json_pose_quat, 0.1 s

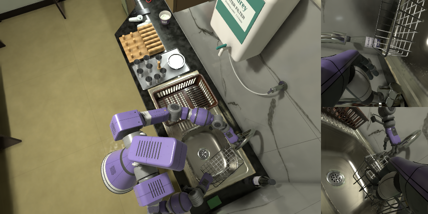R 403 -260 902, 35 -1 -94, 79 54 29, 0, tips 20 48 122, 25 54 127, 5 40 120, -10 44 56. L 697 -113 948, 66 -18 -73, 9 98 -17, 39, tips 14 -20 124, 24 -74 126, 6 -74 125, -10 -40 66. Base. Camera 137 -168 2293, 12 33 -94, 92 -39 -2
{"right": {"position": [0.403, -0.260, 0.902], "rotation": [0.156, 0.472, 0.864, 0.082], "gripper": 0.000, "thumb": [0.020, 0.048, 0.122], "index": [0.025, 0.054, 0.127], "middle": [0.005, 0.040, 0.120], "ring": [-0.010, 0.044, 0.056]}, "left": {"position": [0.697, -0.113, 0.948], "rotation": [0.355, 0.011, 0.930, -0.095], "gripper": 0.039, "thumb": [0.014, -0.020, 0.124], "index": [0.024, -0.074, 0.126], "middle": [0.006, -0.074, 0.125], "ring": [-0.010, -0.040, 0.066]}, "base": [0.000, 0.000, 0.000]}

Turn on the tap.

{"right": {"position": [0.405, -0.261, 0.903], "rotation": [0.162, 0.479, 0.859, 0.084], "thumb": [0.019, 0.074, 0.108], "index": [0.017, 0.029, 0.115], "middle": [0.005, 0.039, 0.120], "ring": [-0.010, 0.043, 0.056]}, "left": {"position": [0.707, -0.123, 0.938], "rotation": [0.335, -0.022, 0.937, -0.101], "gripper": 0.040, "thumb": [0.015, -0.019, 0.124], "ring": [-0.010, -0.041, 0.066]}}
